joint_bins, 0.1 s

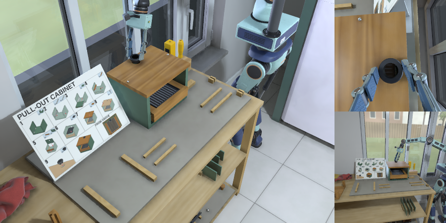R joints -53 61 31 43 -15 63 -34, 302 704 259, -10 35 -93, 97 24 -1, 52. Torso joints 423. Base. Camera -657 1606 1119, 48 -56 -68, -76 -65 0

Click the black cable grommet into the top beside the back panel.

128 130 128 127 128 127 128 79 128 128 128 128
